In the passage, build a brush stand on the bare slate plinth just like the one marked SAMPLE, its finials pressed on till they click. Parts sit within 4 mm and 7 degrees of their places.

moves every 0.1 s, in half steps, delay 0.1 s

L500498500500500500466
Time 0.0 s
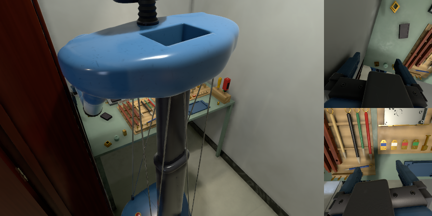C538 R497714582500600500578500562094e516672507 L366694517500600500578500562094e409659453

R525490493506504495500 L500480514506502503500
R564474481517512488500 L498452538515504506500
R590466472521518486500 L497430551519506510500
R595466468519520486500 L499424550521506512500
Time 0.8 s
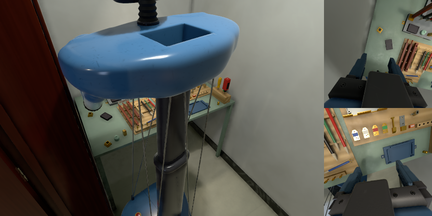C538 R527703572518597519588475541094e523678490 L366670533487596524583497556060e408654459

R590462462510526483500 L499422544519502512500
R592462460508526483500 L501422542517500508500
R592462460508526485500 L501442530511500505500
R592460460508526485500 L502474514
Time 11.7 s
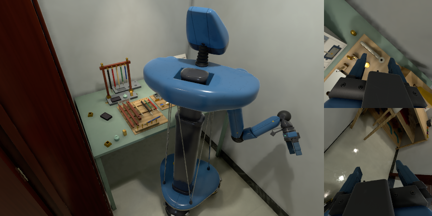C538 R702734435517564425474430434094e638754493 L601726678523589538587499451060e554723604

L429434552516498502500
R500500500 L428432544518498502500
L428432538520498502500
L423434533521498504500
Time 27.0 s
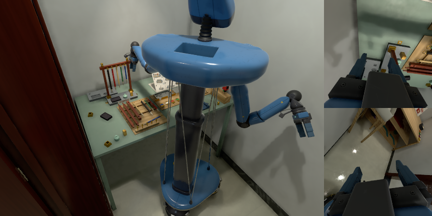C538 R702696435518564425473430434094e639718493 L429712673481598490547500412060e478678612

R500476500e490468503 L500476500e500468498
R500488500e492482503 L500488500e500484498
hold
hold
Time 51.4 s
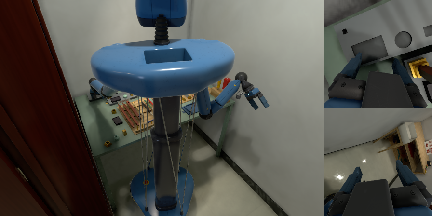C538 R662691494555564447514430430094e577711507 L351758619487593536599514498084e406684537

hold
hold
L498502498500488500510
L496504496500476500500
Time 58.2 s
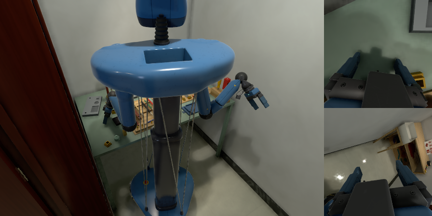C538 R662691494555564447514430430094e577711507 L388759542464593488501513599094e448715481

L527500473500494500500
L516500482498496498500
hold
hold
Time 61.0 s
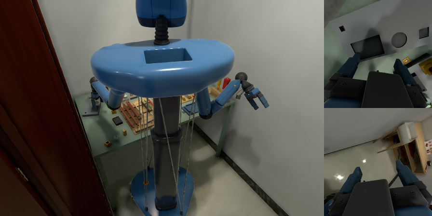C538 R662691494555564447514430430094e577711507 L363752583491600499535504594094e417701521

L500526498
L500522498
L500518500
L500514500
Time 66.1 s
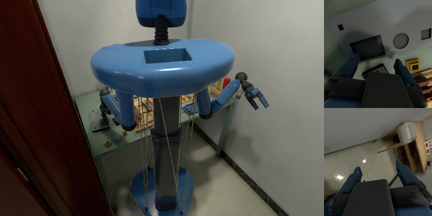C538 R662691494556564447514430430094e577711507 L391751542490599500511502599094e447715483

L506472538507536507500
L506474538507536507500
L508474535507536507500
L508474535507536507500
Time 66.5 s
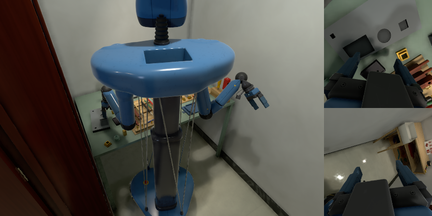C538 R662691494555564447514430430094e577711507 L393745549486599507534498594094e446715484

L508476533507536505500
L507476529505536506500
L509476527503536506500
L507480525503536506500
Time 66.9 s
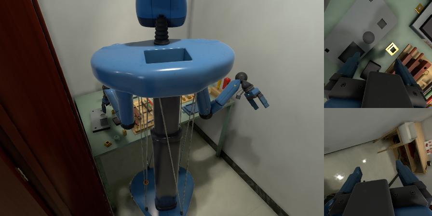C538 R662691494555564447514430430094e577711507 L395739557484597516562497579094e444714487

L505486526500536504500
L505492526498536504500
L505500528500536504500
L505510530500536502500
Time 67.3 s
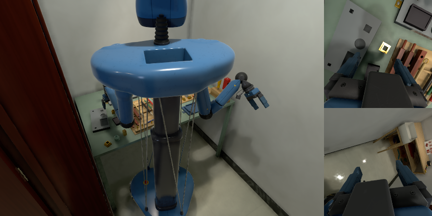C538 R662691494555564447514430430094e577711507 L396736563486597520581500559094e443714490

L508530533500536502500
L510546533502532500500
L506540521502518500500
L501526510
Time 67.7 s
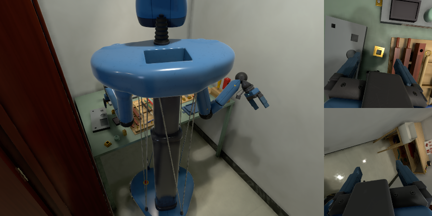C538 R662691494555564447514430430094e577711507 L398744570491597524593500537094e442714491

L500514502
hold
hold
hold
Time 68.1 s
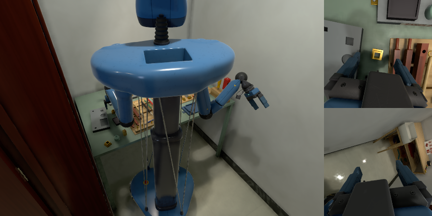C538 R662691494555564447514430430094e577711507 L398746570490596525593500536094e442714491

L498502500500500500460
L498504500500500500460
L498504500500502500460
L498506500
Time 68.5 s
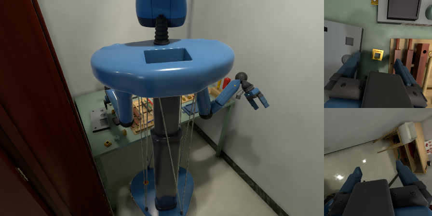C538 R662691494555564447514430430094e577711507 L397747570491597524593500536094e442714491

L498510502
L498514502500500500468
L498520502
L498528502
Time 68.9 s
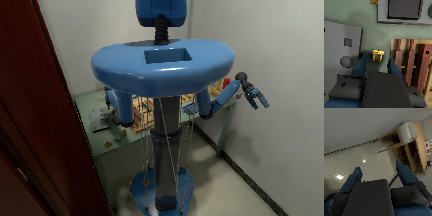C538 R662691494555564447514430430094e577711507 L397750571491597524594500535054e442714490

L498532504
L498530504
L500524502
L500516502
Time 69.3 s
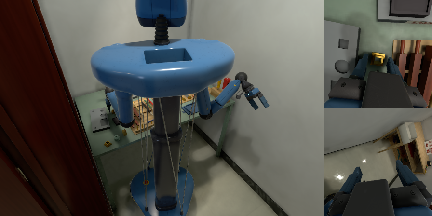C538 R662691494555564447514430430094e577711507 L397757572491597524594500535052e443714490

L500508502
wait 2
L500500500500500500460
L500500498500500500460
L500498498500500500460
L500498500
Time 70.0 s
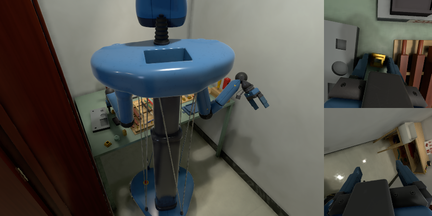C538 R662691494555564447514430430094e577711507 L397758572491597524594500535052e443714490

hold
L500500500500500500462
hold
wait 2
L498492500
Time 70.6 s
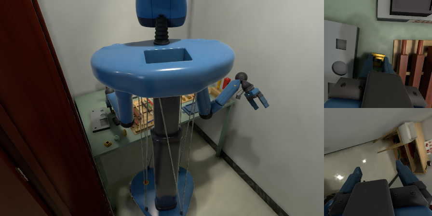C538 R662691494555564447514430430094e577711507 L397758572491597524594500535028e443714490

L498482500
L500466500
L496454500
L476438501498502500500
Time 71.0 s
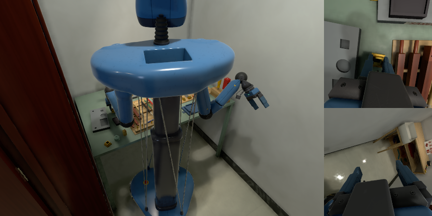C538 R662691494556564447514430430094e577711507 L397753572491596525594500535028e442714490

L454430499496504502500
L431440497496506504500
L417454495499506506500
L411466492501502506500
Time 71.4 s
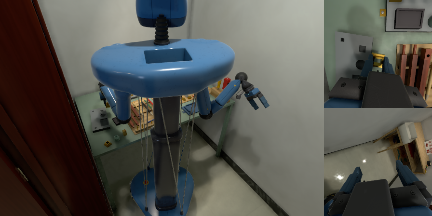C538 R662691494555564447514430430094e577711507 L382738571489597523595503531028e434712499

L408476490503500506500
L407494492502498502500
L409510494502496498500
L421534495501494494500
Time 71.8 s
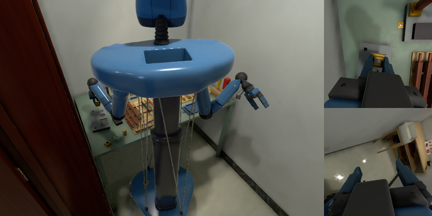C538 R662691494555564447514430430094e577711507 L364736570488596524595504532028e426710503

L437552497501492494500
L464552498500494496500
L490540499
L502520500
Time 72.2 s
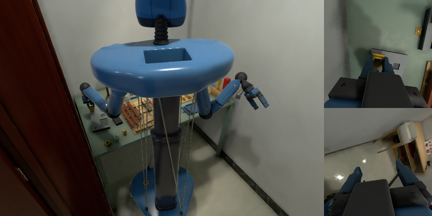C538 R662691494556564447514430430094e577711507 L353748569491597524593500536028e419707506

L504506500
hold
hold
L502508500
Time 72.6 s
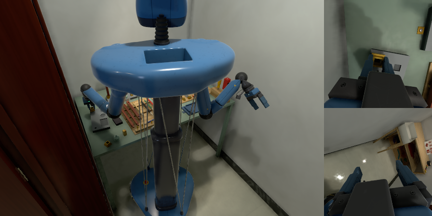C538 R662691494555564447514430430094e577711507 L353749569491597524593500536028e419707505

L502514500500502500500
L502514500
L502510500
hold
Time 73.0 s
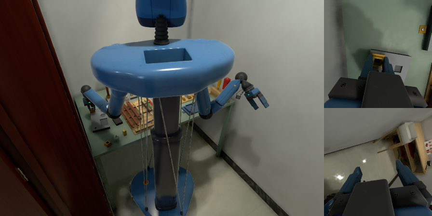C538 R662691494555564447514430430094e577711507 L353752569491597524594500535028e420708505

L500500500
hold
hold
L500502500500500500537
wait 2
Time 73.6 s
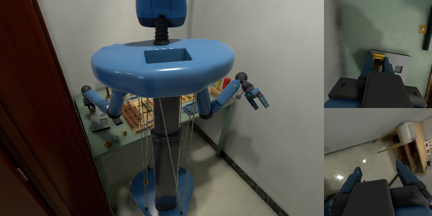C538 R662691494555564447514430430094e577711507 L354752569491597524594500535034e420708505

hold
hold
L500498500
L500492500
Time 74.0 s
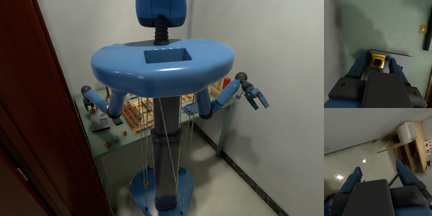C538 R662691494555564447514430430094e577711507 L354752569491597524594500535065e420708505

L502482498
L502468496
L501458494
L502462496
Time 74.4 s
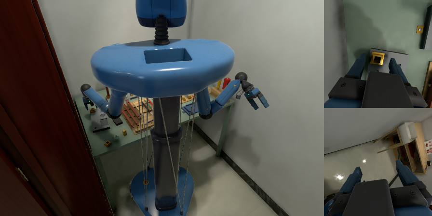C538 R662691494555564447514430430094e577711507 L354746568491597524594500535065e420708505

hold
L500496500
hold
hold
R500496500 L500496500
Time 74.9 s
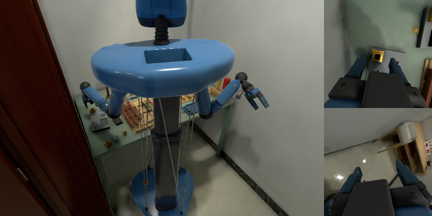C538 R662691494555564447514430430094e577711507 L354743568491597524594500535065e419707505

R500486500e500486500 L500486500e500488500
R500472500e498472500 L500472500e502472498
R500460500e500460500 L500460500e500462500
R500452498e506458501 L500452498e500460500
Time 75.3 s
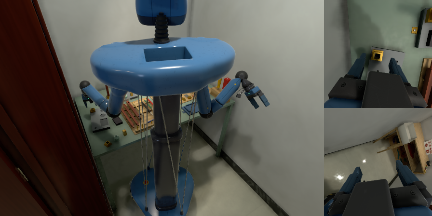C538 R662687494556564447514430430094e577706507 L354739568491597524594500535065e419702505

R500452498e506458501 L500450498e498460500
R500458500e502460500 L500458500e500460500
R500460500e498460500 L500462500e500460500
R500458500e500460500 L500458500e500460500
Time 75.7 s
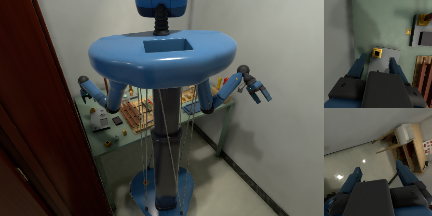C538 R662677494555564447514430430094e578697508 L354729568491597524594500535065e419693505

R500458500e500460500 L500458500e500460500
R500462500e498460500 L500460500e500460500
R500462500e498460500 L500462500e500460500
R500460500e500460500 L500460500e500460500
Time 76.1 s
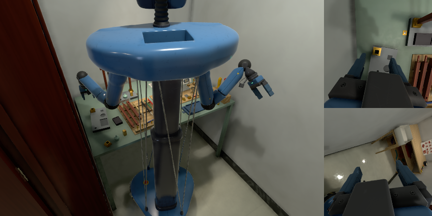C538 R662668494555564447514430430094e578688508 L354720568491597524594500535065e419684506

R500460500e500460500 L500460500e500460500
R500464498e496460498 L500464500e502460498
R500474498e489464495 L500474500e504462498
R500488500e492480497 L500488500e504478498
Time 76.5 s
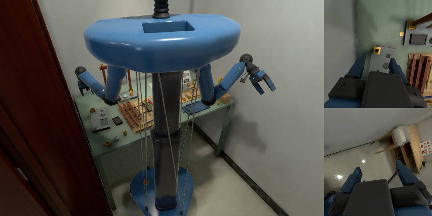C538 R662659494556564447514430430094e577679507 L354711568491597524594500535065e419675505

hold
hold
L500496500
hold
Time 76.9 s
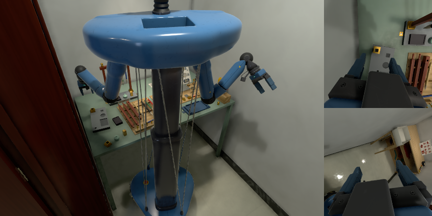C538 R662659494555564447514430430094e577678507 L354711568491597524594500535065e419675505

L502498500
L523502493494490505500
L553506486487478509500
L572508478483472512500
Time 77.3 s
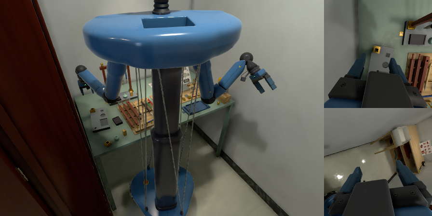C538 R662659494556564447514430430094e577678507 L358711567488597520591503540065e424676504

L581510471485470512500
L584512463489470511500
L584512457491468509500
L583510451495468509500
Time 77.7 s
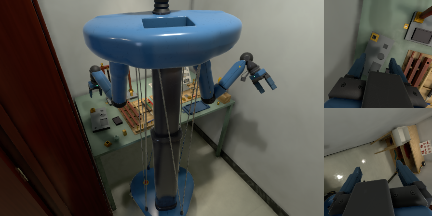C538 R662659494555564447514430430094e577678507 L376713560475597507579516559065e438681495

L581510445497468510500
L576512439499468512500
L573512436501468512500
L569514432504470514500
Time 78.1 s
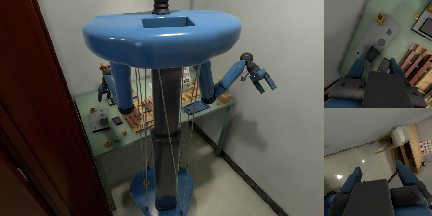C538 R662659494556564447514430430094e577678507 L393716548466594498560523577065e449682478

L563518429505470513500
L558522427509470513500
L552528428511470513500
L546534427513470513500
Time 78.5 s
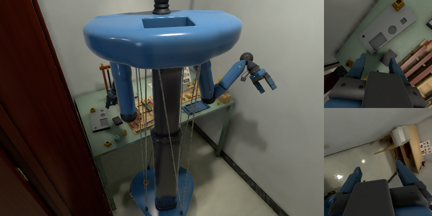C538 R662659494555564447514430430094e577678507 L407720532457590494538524589065e454678456

L542540425513470513500
L538544423515470508500
L534548422517470506500
L525552419517470506500
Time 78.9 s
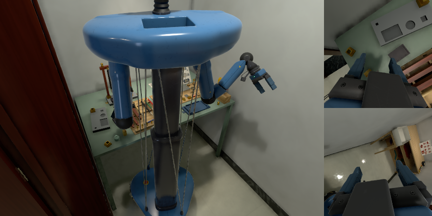C538 R662659494555564447514430430094e577678507 L416729515451587494515515598065e448670437

L519552417517470504500
L513554418516470500500
L507554421516470500500
L500544446510478499500
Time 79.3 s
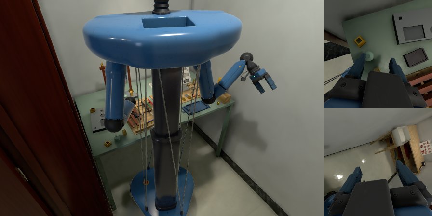C538 R662659494555564447514430430094e577678507 L420741497450586493492503600065e438661426

L496530480
L500514498
hold
L500500502
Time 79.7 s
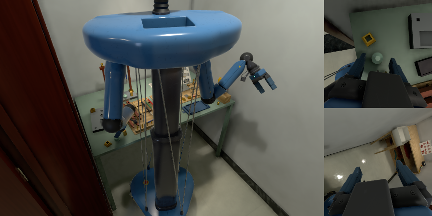C538 R662659494555564447514430430094e577678507 L420747492451587492485500599065e440661425

hold
hold
L496512498
L492528499502500502500
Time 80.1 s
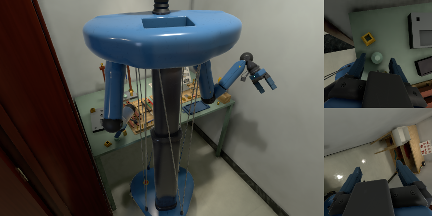C538 R662659494556564447514430430094e577678507 L419747492451587492485500599065e442661425

L490536499
L490538499
L490534499
L492528499
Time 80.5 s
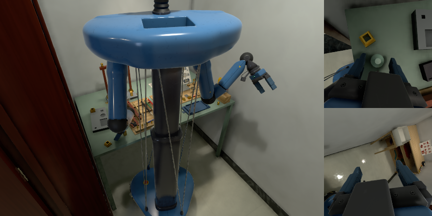C538 R662659494555564447514430430094e577678507 L417755492450586493485499599065e450663428

L496516498
L498506500
hold
hold
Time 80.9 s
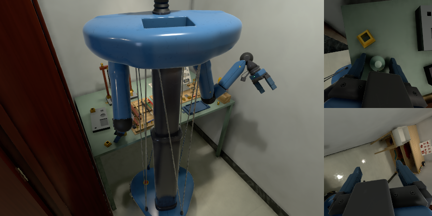C538 R662659494555564447514430430094e577678507 L416758492450586493485499599065e453664429

L500498500500500500460
L500498500500500500460
L500500500500500500460
hold
L500500500500500500460
L500500500500500500460
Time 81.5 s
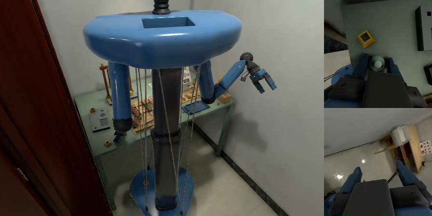C538 R662659494555564447514430430094e577678507 L416758492450586493485499599039e453664429

L500498500500500500490
L500492500500500500490
L500486500500500500490
L500472500
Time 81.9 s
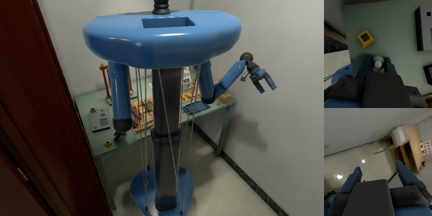C538 R662659494555564447514430430094e577678507 L416757492450586493485499599038e453664429

L498458502
L481452528503498508500
L461452563504494516500
L448454580504490520500
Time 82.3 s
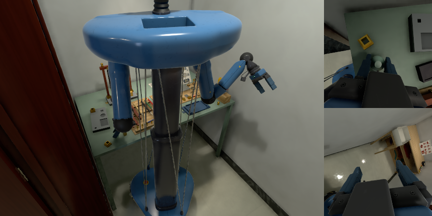C538 R662659493555564447514430430094e577678507 L413748496447585494484497599038e455665430

L445456584504488520500
L445458584502486518500
L444462581498482514500
L446468578490482505500
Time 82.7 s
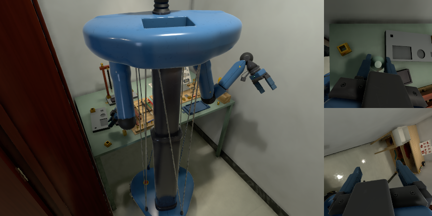C538 R662659494555564447514430430094e577678507 L401739515437577489475493597038e455675448

L446476580485482496500
L449490582484486486500
L451502586487492477500
L449510588497496476500
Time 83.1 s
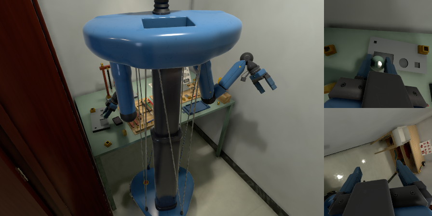C538 R662659494555564447514430430094e577678507 L391735530442577475464503593038e451681470

L445516586508500481500
L450536576515502490500
L459556563518502496500
L476558537512502501500
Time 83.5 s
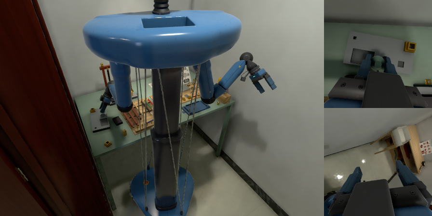C538 R662659494555564447514430430094e577678507 L378742551454586478464504593038e441681494

L493546513506502501500
L502526502
hold
L502502500
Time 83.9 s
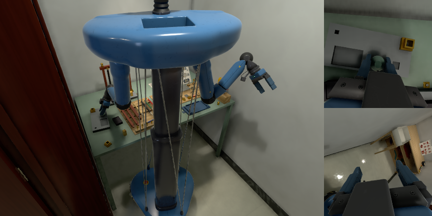C538 R662659494555564447514430430094e577678507 L376750554453587482464500593038e440681496

hold
hold
L500504500
L502512500
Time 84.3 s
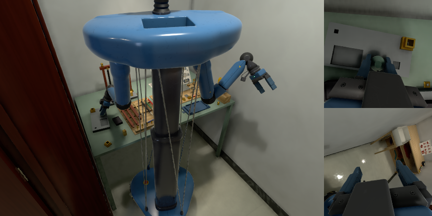C538 R662659494555564447514430430094e577678507 L376750554453587482465500594038e440681496

L502514500
L500510500
L500508500502500500500
L500510498
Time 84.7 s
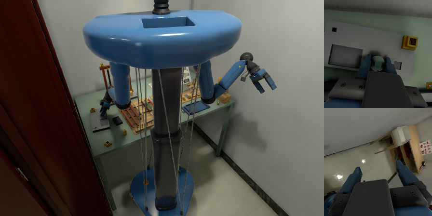C538 R662659494555564447514430430094e577678507 L376753554453587482465500594038e440681496

hold
L500502500
hold
hold
L500502500500500498513
